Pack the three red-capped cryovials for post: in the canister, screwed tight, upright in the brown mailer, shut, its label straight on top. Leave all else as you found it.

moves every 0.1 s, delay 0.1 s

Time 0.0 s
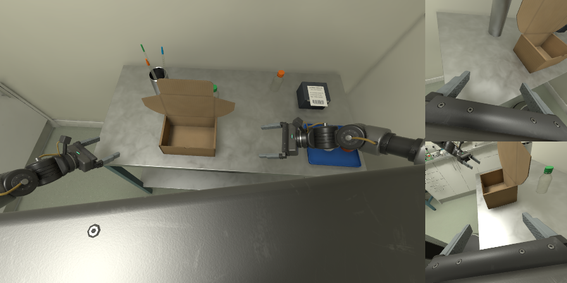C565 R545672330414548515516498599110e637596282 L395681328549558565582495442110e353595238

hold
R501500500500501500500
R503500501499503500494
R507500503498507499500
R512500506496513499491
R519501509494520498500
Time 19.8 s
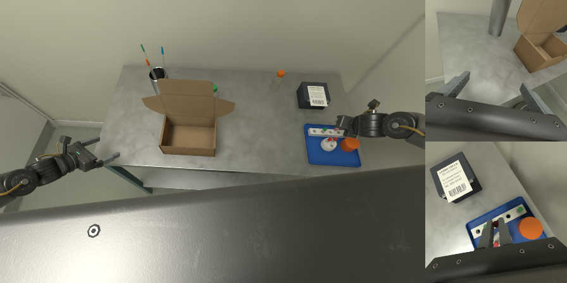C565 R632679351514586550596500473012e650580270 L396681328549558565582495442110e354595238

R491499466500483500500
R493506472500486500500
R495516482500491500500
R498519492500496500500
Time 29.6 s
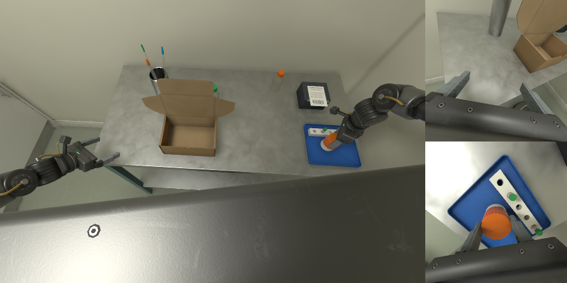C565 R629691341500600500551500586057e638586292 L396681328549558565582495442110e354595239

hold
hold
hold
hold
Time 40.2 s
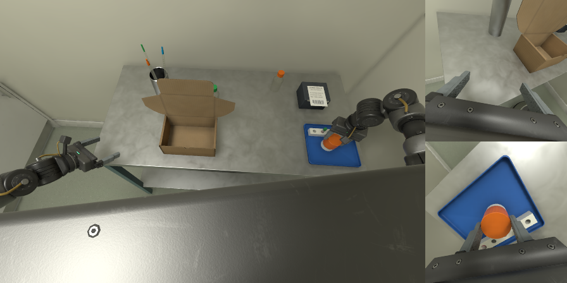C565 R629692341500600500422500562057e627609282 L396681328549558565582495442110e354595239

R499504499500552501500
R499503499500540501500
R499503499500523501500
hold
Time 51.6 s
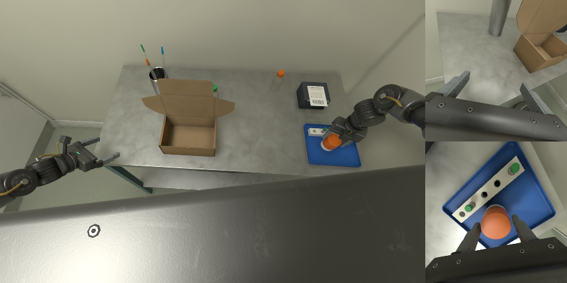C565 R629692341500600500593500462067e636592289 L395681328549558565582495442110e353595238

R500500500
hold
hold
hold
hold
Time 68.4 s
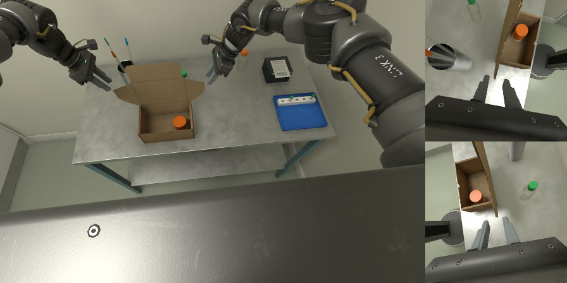C565 R494651388452588494488500599029e557564340 L401648376537593505512500401030e391560315

R487524500 L511526502
R487523500500500500497 L510526502501500500496
R490519499501500499494 L507520502501500500493
R493512499 L505513500
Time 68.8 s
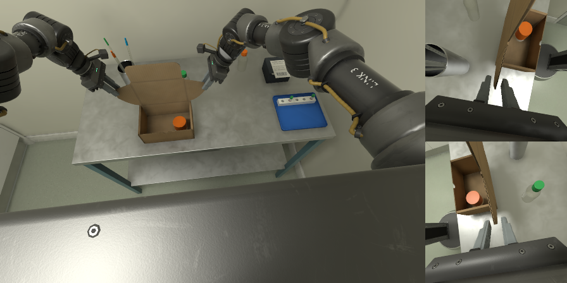C565 R489660387451587494488500599020e548571337 L405658377537593505512500401020e395566315

R496507499500500500480 L503507499500500500480
L501502500
hold
R500501500
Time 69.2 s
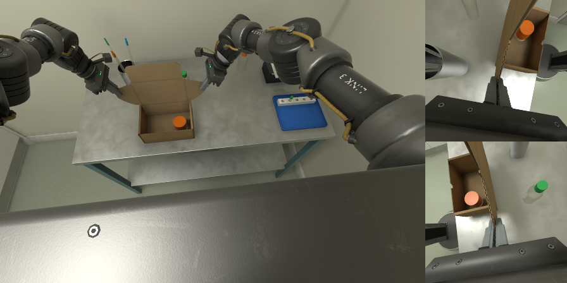C565 R488663387452587494488500599002e543574336 L406661377537593505512500401002e398569316

R500502499500502500500 L501501499500499500500
R501503495501508500500 L501501495500492500500
R500503490501516500500 L503502491501484500500
R499503483501526500500 L505502486501474500500
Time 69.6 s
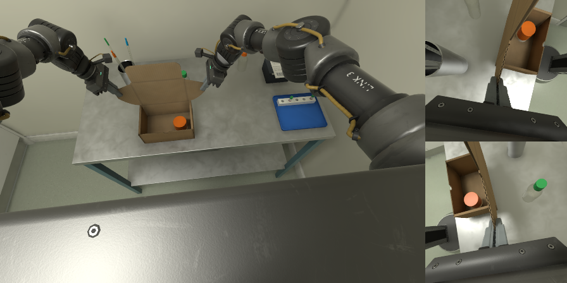C565 R488663386452588500498499600002e552573338 L406661376535593509523501403002e390568313

R497503479502534501500 L508502483502467499500
R493504477502540502500 L511503482503461498500
R489504476502543504500 L514503481504457497500
R485504476502544504500 L518503481504455496500e477516471
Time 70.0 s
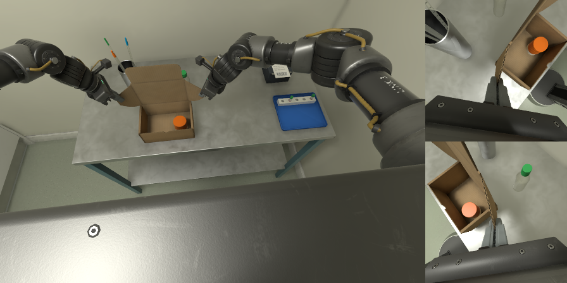C565 R486663377458586528549495587002e569581336 L410661368525592530568505427002e370573296

R482504478503545504500 L520503483504455496500e489517481
R480505482503542505500 L521503487505458495500e501519492
R480505485504540505500 L521504491506460495500
R482505488504536505500 L520504493506465495500
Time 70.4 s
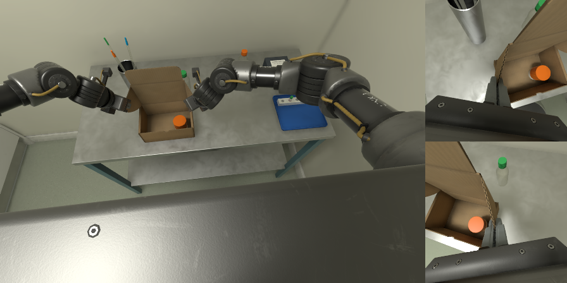C565 R479664369477582553590496544002e559593330 L418662363506589546598504480002e369580291

R485505490505530505500 L517504495506471496500
R488506492507522505500 L513505495508478497500
R492506493508515504500 L510506495509485498500
R496504495506509502500 L506505496506492499500
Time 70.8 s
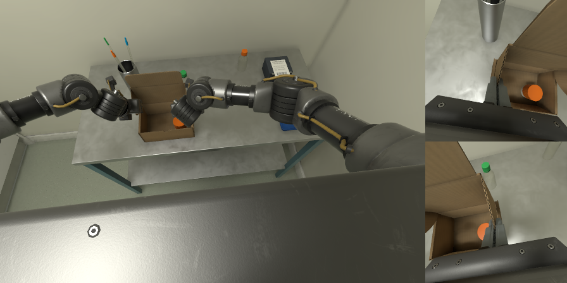C565 R474666366492575565599500512002e547600324 L423664360493583555599500513002e373587291

hold
R500501500
L500500500500500500500
R500500501500500500500 L500500500
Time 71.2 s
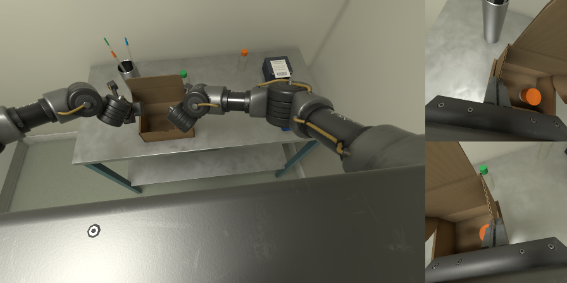C565 R473667365493574567600501509002e546601323 L424664360492582557599499516002e374588291

R500500500
hold
hold
Re507512492
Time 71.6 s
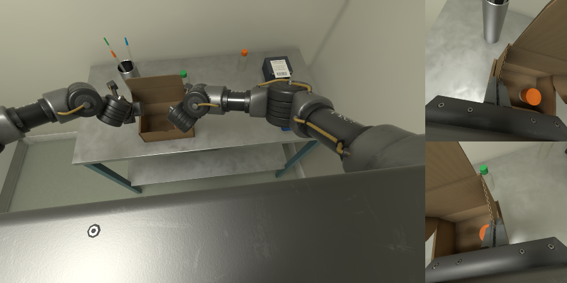C565 R473667365493574567600501509002e546601323 L424664360492582557599499515002e374588291

Re512521486
Re513523484
Re510521484
Re508519484
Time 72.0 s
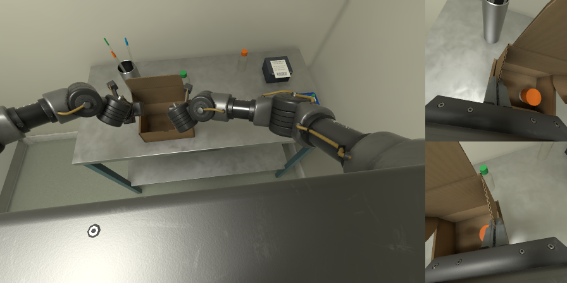C565 R473667365493574567600501509002e550609318 L424664360492582557599499515002e373588291

Re506518484
Re503517484
Re501515485
Re498514484
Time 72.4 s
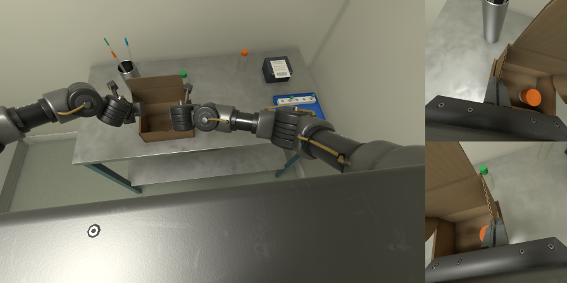C565 R473667365493574567600501509002e552614313 L424664360492582557599499515002e374588291

Re496514484
Re493513483
Re491513482
Re488512481
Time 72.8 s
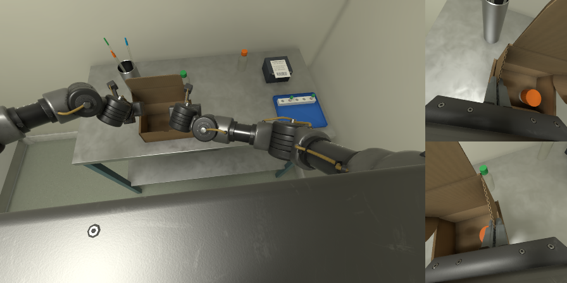C565 R473667365493574567600501509002e551620307 L424664360492582557599499515002e374588291

Re486512480
Re488509484
hold
hold
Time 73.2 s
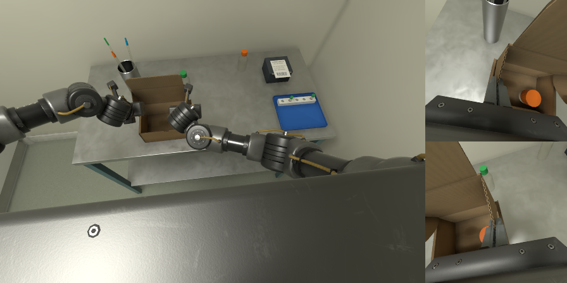C565 R473667365493574567600501509002e547624300 L424664360492582557599499515002e374588291

hold
R500506497506500501500 L501505497507500501500
R500511494512500501500 L502510494514500501500
R501513493515500501500 L502512491516500502500
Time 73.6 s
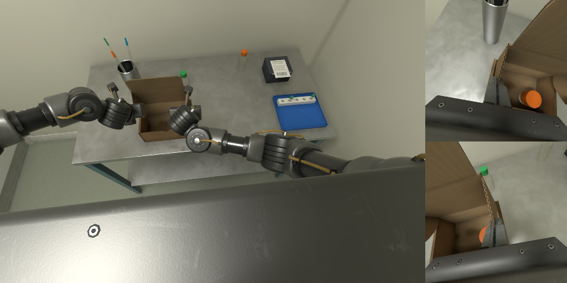C565 R473669364492568573600501509002e547624300 L424666359491576564599499515002e371590287

R500512494514500501500 L502512492514500501500
R500512495514500501500 L501512493514500502500
R501513496515500501500 L501513494514501502500
R501513496515499501500 L500513494514501502500e520518506
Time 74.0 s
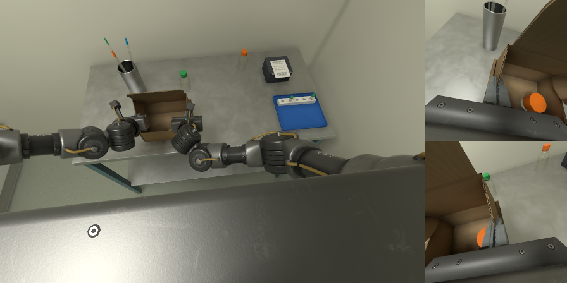C565 R474674362491552585600502509002e544624299 L424671356489561578599498515002e374593288

R501510497513499501500 L500511495512501502500e519522501
R501507498509499500500 L499507495508501502500e514520496
R501504499505500500500 L500504497504501501500
hold
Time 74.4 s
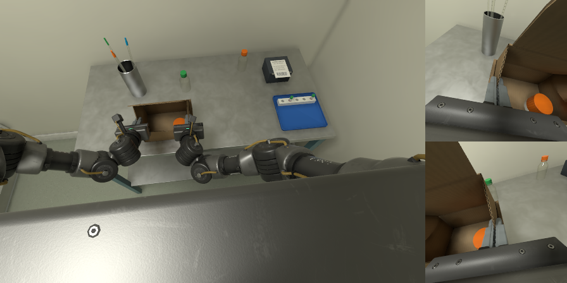C565 R474677361489540591599501511002e541626295 L424674355489550586599499513002e379599288

L501501500500500500500
hold
hold
L500500499500500500516
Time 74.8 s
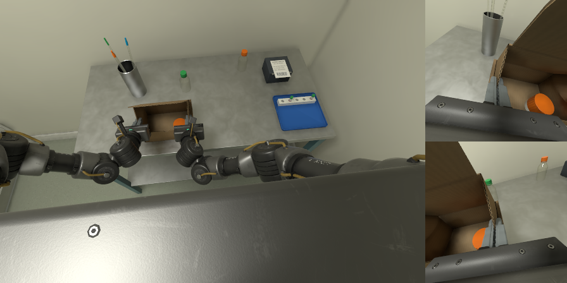C565 R474677361489539591599501511002e541626294 L424674355489550586599499513002e380600287

hold
hold
hold
hold
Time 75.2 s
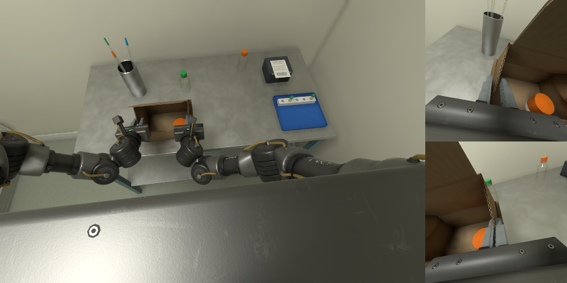C565 R474677361490539591599501511002e541626294 L424674355489550586599499513018e380600287

L501499496499500500500
L501497490497501499503e492500492
L502496479494503499500e484501483
L502494472493504499504e479497480
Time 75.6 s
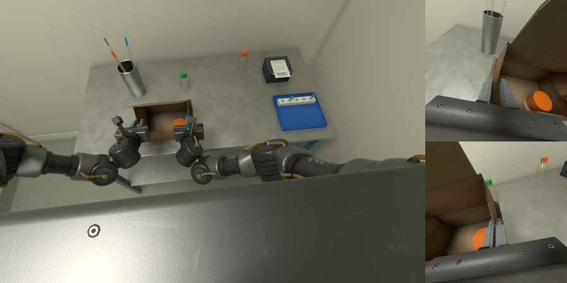C565 R474677361490539591599501511002e541626294 L424673350491553584599499512021e376600284

L500493476493507500500
L497493485494510501500
R500500500 L492492495495516502500
L488489500494522502500
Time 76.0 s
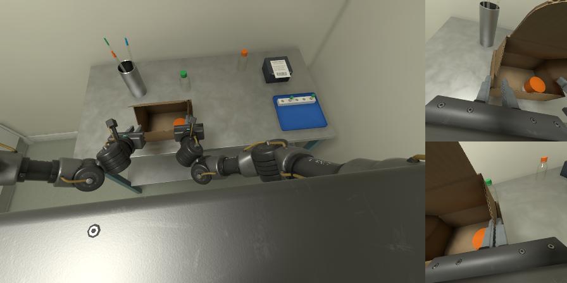C565 R474677361490539591599501511002e541626294 L423670344501560580600501498022e367593280

L483487502493527502500e464453485
L480486501492531502500e467453483
L480486499492531502500e475455488
L481485500492530503503e483459495
